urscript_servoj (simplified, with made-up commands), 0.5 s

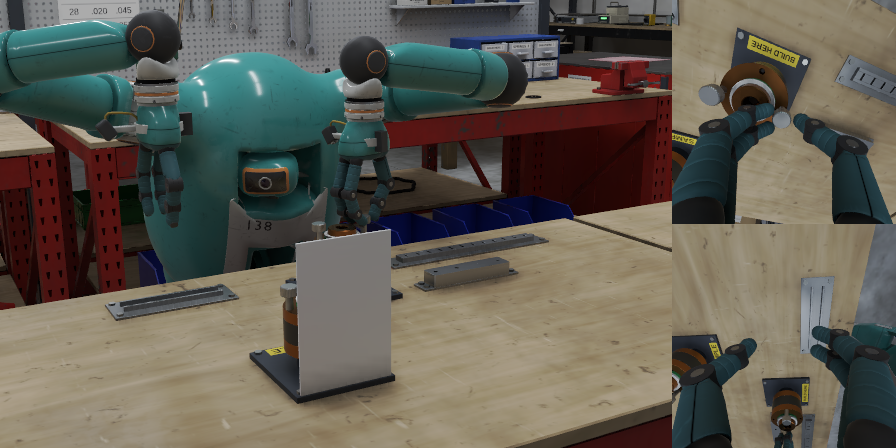R joints 119 92 -74 113 -69 98 50, 436 -302 1026, 1 -1 -100, -100 0 -1, 61, tips 0 -40 146, 12 38 147, -12 38 147. L joints 116 43 -66 102 -80 99 -167, 444 13 981, 0 0 -100, -29 96 0, 20, tips 0 19 146, 12 -19 146, -12 -18 146. Torso joints 406. Base. Camera 1627 -632 1320, -86 43 -26, 45 89 -2
right: servoj([2.0720, 1.6086, -1.2899, 1.9796, -1.2085, 1.7029, 0.8702])
right: rq_move(132)
right: set_thumb([0.000, -0.040, 0.146])
right: set_index([0.012, 0.038, 0.147])
right: set_middle([-0.012, 0.038, 0.147])
left: servoj([2.0309, 0.7539, -1.1480, 1.7720, -1.3877, 1.7235, -2.9222])
left: rq_move(214)
left: set_thumb([0.000, 0.019, 0.146])
left: set_index([0.012, -0.019, 0.146])
left: set_middle([-0.012, -0.018, 0.146])
set_torso([0.406])
set_base([0.000, 0.000, 0.0000])

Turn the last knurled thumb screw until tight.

right: servoj([2.0778, 1.6097, -1.2868, 1.9786, -1.2061, 1.7080, 0.8710])
right: rq_move(131)
right: set_index([0.012, 0.039, 0.147])
right: set_middle([-0.012, 0.039, 0.147])
left: servoj([2.0823, 0.7694, -1.2048, 1.7757, -1.3517, 1.6793, -2.0823])
left: rq_move(209)
left: set_thumb([0.000, 0.020, 0.145])
left: set_index([0.012, -0.019, 0.147])
left: set_middle([-0.012, -0.019, 0.146])
set_torso([0.404])
